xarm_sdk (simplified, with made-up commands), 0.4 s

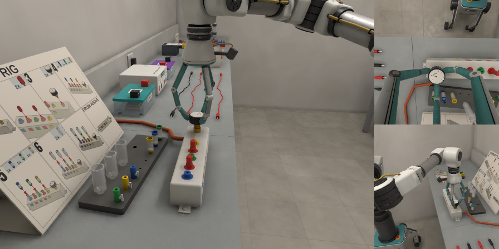R 592 -290 101, 0 0 -100, 42 91 0, 38, tips 0 -25 198, 22 12 199, -22 13 199. Camera 486 400 393, 17 -89 -41, -98 -19 1
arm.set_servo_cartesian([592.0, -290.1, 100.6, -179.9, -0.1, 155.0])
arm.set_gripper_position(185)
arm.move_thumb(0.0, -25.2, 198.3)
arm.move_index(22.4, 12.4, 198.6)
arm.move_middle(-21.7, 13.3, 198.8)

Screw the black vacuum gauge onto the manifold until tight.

arm.set_servo_cartesian([592.0, -290.2, 101.3, -179.9, -0.2, 95.7])
arm.set_gripper_position(114)
arm.move_thumb(0.0, -9.6, 193.8)
arm.move_index(1.2, 3.5, 191.6)
arm.move_middle(-2.6, 0.4, 191.9)
